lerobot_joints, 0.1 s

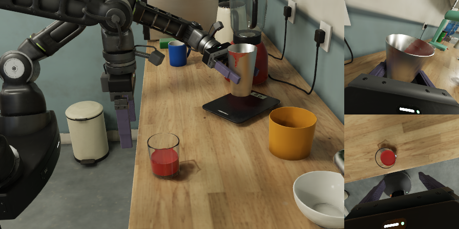R joints -84 12 -79 107 -8 73 7, 434 -198 158, 0 0 -100, 0 -100 0, 110. L joints 5 48 -14 65 73 56 70, 774 162 126, 59 -73 -34, -78 -62 0, 78. Torso joints 542. Camera 535 -975 590, 0 89 -46, 100 -3 -5
{"right_j1.pos": -84.0, "right_j2.pos": 12.5, "right_j3.pos": -79.1, "right_j4.pos": 106.5, "right_j5.pos": -8.1, "right_j6.pos": 73.0, "right_j7.pos": 7.4, "right_grip.pos": 100, "left_j1.pos": 5.4, "left_j2.pos": 47.8, "left_j3.pos": -14.0, "left_j4.pos": 65.3, "left_j5.pos": 72.8, "left_j6.pos": 56.3, "left_j7.pos": 70.1, "left_grip.pos": 71, "t1.pos": 541.8}

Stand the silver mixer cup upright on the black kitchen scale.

{"right_j1.pos": -84.0, "right_j2.pos": 12.5, "right_j3.pos": -79.2, "right_j4.pos": 106.6, "right_j5.pos": -8.1, "right_j6.pos": 73.0, "right_j7.pos": 7.4, "right_grip.pos": 100, "left_j1.pos": 7.1, "left_j2.pos": 50.2, "left_j3.pos": -13.5, "left_j4.pos": 63.8, "left_j5.pos": 73.5, "left_j6.pos": 56.5, "left_j7.pos": 68.6, "left_grip.pos": 62, "t1.pos": 541.9}
